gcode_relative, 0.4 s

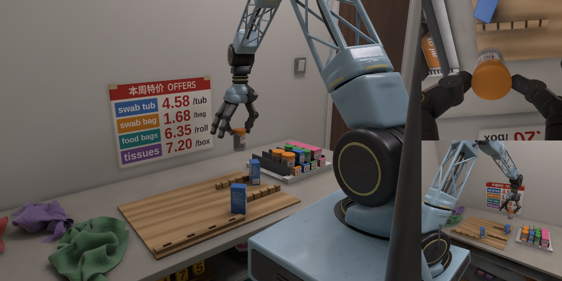R 703 -244 206, 2 3 -100, 21 98 4, 47, tips 0 -36 175, 30 95 176, 0 34 177, -30 97 176. Camera -156 552 499, 76 -58 -28, -62 -79 -4

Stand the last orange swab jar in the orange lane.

G91 G1 X-9.5 Y-103.3 Z-0.7 A-0.1 B-0.1 C-14.0 S32.2
